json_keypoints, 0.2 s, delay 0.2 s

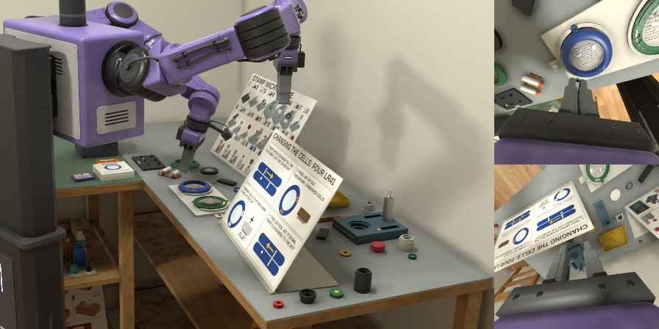R 432 -322 338, 0 0 -100, 68 74 0, 28. L 421 23 70, -14 22 -97, -85 -53 0, 7. Base. Camera -912 -1469 742, 69 65 -31, 69 -72 4
{"right": {"points": [431.8, -322.2, 457.8, 415.1, -340.2, 337.9, 447.9, -304.7, 337.8]}, "left": {"points": [437.2, -2.6, 186.0, 409.7, 16.4, 70.0, 432.2, 30.6, 70.1]}, "base": [0.0, 0.0, 0.000]}

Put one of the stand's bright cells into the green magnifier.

{"right": {"points": [431.9, -322.4, 457.7, 415.2, -340.3, 337.8, 447.9, -304.8, 337.7]}, "left": {"points": [411.3, -59.3, 186.5, 392.1, -31.6, 70.6, 417.0, -26.1, 70.6]}}
